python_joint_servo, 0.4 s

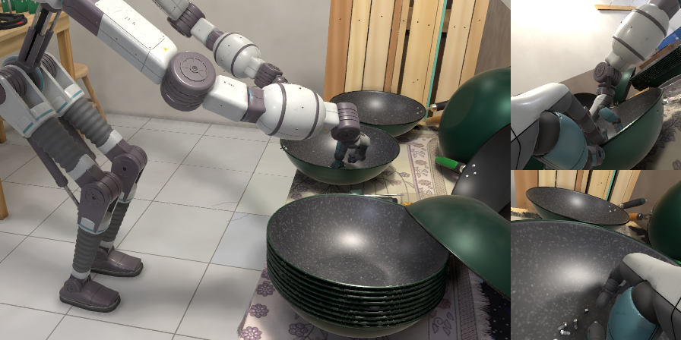R joints 83 9 -64 42 89 -47 -36, 857 82 575, -20 19 -96, 61 79 3, 13, tips 24 35 133, 26 82 135, 9 55 92. L joints 42 51 -41 97 -22 13 66, 699 195 656, 49 -46 -74, -54 51 -67, 0, tips 22 -54 151, 30 -71 153, 6 -72 154. Torso joints 393. Base. Camera 923 -1478 1347, -20 87 -46, 97 23 2
right.servo_j([1.452, 0.153, -1.122, 0.738, 1.548, -0.825, -0.632])
right.gripper.move(0.013)
right.move_thumb(0.024, 0.035, 0.133)
right.move_index(0.026, 0.082, 0.135)
right.move_middle(0.009, 0.055, 0.092)
left.servo_j([0.735, 0.885, -0.713, 1.686, -0.381, 0.225, 1.156])
left.gripper.move(0.000)
left.move_thumb(0.022, -0.054, 0.151)
left.move_index(0.030, -0.071, 0.153)
left.move_middle(0.006, -0.072, 0.154)
torso.move(0.393)
base.move(0.000, 0.000, 0.000)

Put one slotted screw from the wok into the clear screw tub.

right.servo_j([1.481, 0.121, -1.146, 0.693, 1.589, -0.904, -0.936])
left.servo_j([0.735, 0.885, -0.712, 1.686, -0.381, 0.226, 1.155])
left.move_thumb(0.024, -0.069, 0.145)
left.move_index(0.030, -0.055, 0.146)
left.move_middle(0.006, -0.067, 0.151)
